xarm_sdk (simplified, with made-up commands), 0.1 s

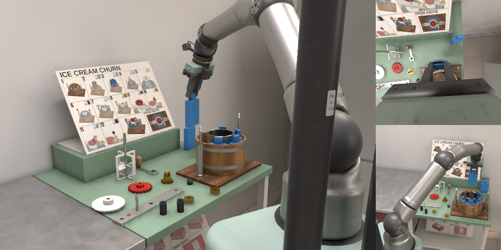R 752 -97 262, 32 12 -94, 37 -93 0, 25. Base. Camera -409 505 512, 86 -43 -27, -45 -89 -1
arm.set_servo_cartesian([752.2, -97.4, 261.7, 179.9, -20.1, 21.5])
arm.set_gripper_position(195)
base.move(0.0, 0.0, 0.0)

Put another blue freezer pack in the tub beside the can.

arm.set_servo_cartesian([712.4, -114.2, 276.8, 180.0, -19.9, 21.5])
arm.set_gripper_position(91)
